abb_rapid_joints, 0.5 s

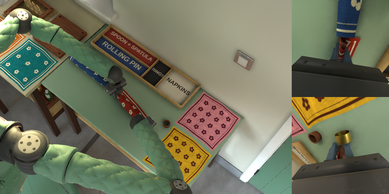R joints 81 84 -120 125 41 -55 -6, 532 -519 23, 31 -13 -94, -87 36 -34, 22. L joints 84 -2 -115 85 85 -65 -25, 655 -265 20, 1 1 -100, 91 -42 0, 11. Torso joints 734. Base. Camera -161 -813 1809, 43 19 -88, 42 -91 0
T_ROB_R: MoveAbsJ [81.4,84.4,-120.5,125.1,40.6,-55.0,-6.2], vmax, fine, tool0;
T_ROB_R: g_MoveTo 22.4;
T_ROB_L: MoveAbsJ [84.1,-2.1,-115.3,85.2,84.8,-64.6,-25.1], vmax, fine, tool0;
T_ROB_L: g_MoveTo 11.2;
Set_torso [734.3];
Set_base [0.0,0.0,0.0];

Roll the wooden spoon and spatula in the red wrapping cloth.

T_ROB_R: MoveAbsJ [80.9,82.1,-119.8,125.5,40.2,-56.5,-3.9], vmax, fine, tool0;
T_ROB_R: g_MoveTo 19.4;
T_ROB_L: MoveAbsJ [84.1,-2.0,-115.3,85.3,84.7,-64.5,-25.0], vmax, fine, tool0;
T_ROB_L: g_MoveTo 8.4;
Set_base [-0.1,0.1,0.0];
